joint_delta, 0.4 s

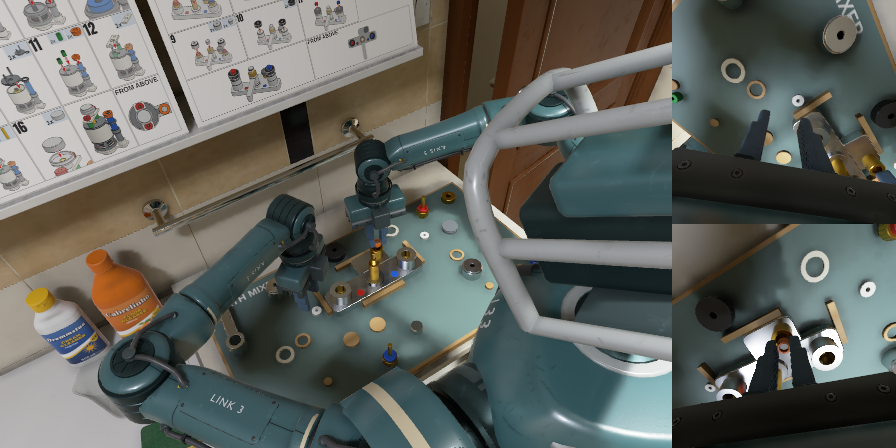R joints 98 14 -110 79 -79 75 -104, 507 -41 920, 0 -1 -100, -25 -97 1, 15. L joints 87 40 -91 105 -93 88 -75, 447 151 940, 0 0 -100, 64 -77 0, 34. Torso joints 396. Base. Camera -57 310 1661, 63 -29 -72, -50 -86 -9

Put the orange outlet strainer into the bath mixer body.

R499499499500497496503486 L500499500500500500500500 B500500500
